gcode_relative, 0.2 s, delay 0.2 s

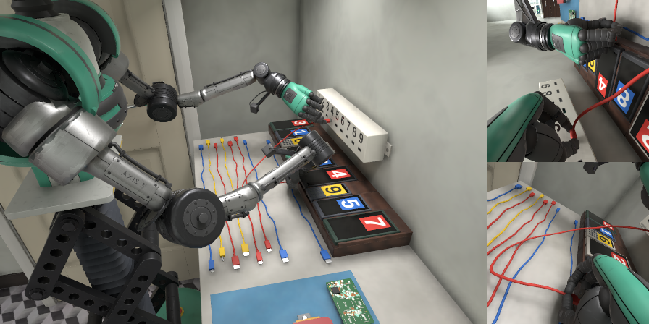R 489 6 881, -11 12 -99, 24 97 9, 0, tips 18 39 106, 19 53 109, 6 44 66, -10 42 59, -22 40 54. L 626 104 1017, 82 -15 -55, 16 99 -3, 3, tips 16 -34 124, 16 -60 126, 7 -45 63, -10 -43 57, -22 -42 51. Base. Camera 214 -686 1418, 18 83 -52, 97 -25 -6

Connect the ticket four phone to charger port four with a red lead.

T1 M100 (thumb) -1.1 1.0 -1.0
T1 M100 (index) -0.4 -1.0 -1.0
T1 M100 (middle) 0.0 0.0 -1.2
T2 G91 G1 X2.0 Y0.2 Z-0.2 A0.0 B0.0 C-0.8 S0.0
